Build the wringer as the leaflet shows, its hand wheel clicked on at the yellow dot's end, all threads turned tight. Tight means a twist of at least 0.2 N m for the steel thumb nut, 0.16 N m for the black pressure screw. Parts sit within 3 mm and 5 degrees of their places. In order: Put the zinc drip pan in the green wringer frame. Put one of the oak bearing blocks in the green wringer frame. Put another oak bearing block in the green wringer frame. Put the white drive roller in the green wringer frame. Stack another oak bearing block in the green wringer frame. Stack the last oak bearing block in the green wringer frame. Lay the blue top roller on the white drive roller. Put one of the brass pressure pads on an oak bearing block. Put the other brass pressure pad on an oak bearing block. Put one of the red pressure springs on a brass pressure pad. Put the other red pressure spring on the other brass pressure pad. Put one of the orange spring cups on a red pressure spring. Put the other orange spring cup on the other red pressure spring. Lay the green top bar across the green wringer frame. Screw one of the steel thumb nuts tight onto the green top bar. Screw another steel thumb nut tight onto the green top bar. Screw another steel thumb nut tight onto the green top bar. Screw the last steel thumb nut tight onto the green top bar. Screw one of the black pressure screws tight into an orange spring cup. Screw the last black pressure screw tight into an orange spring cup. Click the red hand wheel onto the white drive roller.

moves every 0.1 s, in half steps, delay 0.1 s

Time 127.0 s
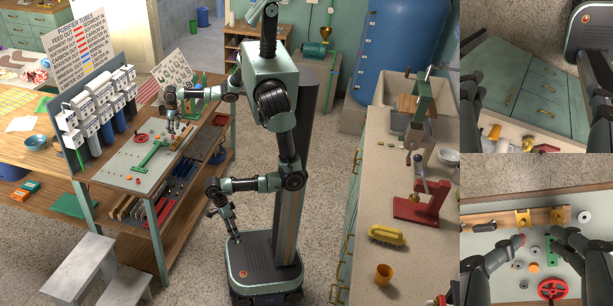C539 R419796671500600501464500407033t500474645i512524647m488524647e498736676 L507806501538592490491515598126t500575645i512426647m488426647e563743518

hold
hold
hold
hold
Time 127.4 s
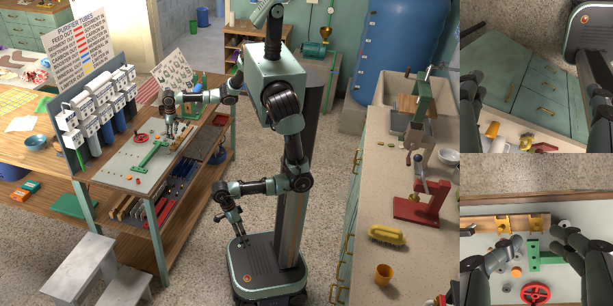C539 R418797666500600500467500406033t500474645i512524647m488525647e497736671 L512805499538592490488516598126t500575645i512426647m488426647e568744516

hold
hold
hold
hold
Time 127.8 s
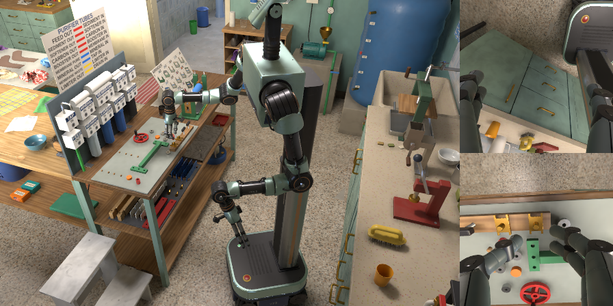C539 R418797664500600500467500406033t500474645i512524647m488525647e498736671 L512806497538592490488516598126t500575645i512426647m488426647e568743515

hold
R499512502
R501522498
R501520498
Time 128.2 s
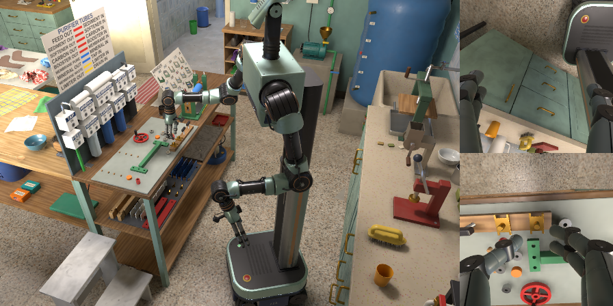C539 R418798665500600500467500406033t500474645i512524647m488525647e497736670 L512806498539592490488516598126t500575645i512426647m488426647e568743515

R501514498
R500508500
hold
R502498501
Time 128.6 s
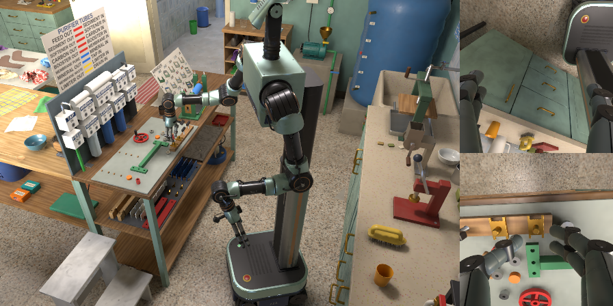C539 R418802665500600500467500406033t500474645i512524647m488525647e497736669 L512806498538592490488516598126t500575645i512426647m488426647e568743515

hold
R503500499
R502516501
R501532503500502500500
